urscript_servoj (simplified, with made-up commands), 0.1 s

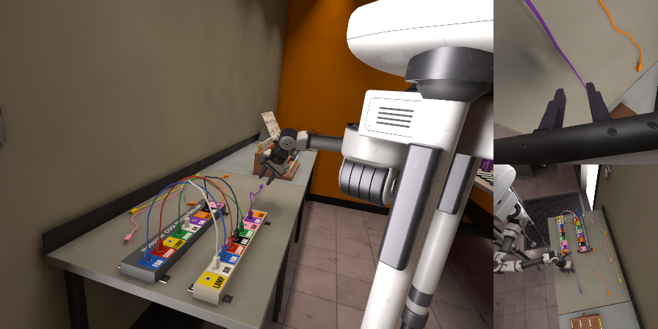R joints 86 90 -90 121 67 -70 -63, 729 -197 100, 50 -10 -86, 85 24 47, 32. Torso joints 661. Base. Camera 21 561 449, 71 -65 -27, -66 -75 8
servoj([1.4924, 1.5653, -1.5675, 2.1123, 1.1629, -1.2152, -1.0983])
rq_move(181)
set_torso([0.661])
set_base([0.000, 0.000, 0.0000])

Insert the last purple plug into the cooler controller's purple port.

servoj([1.4235, 1.6158, -1.6089, 2.0397, 1.0828, -1.2241, -1.1792])
set_torso([0.660])
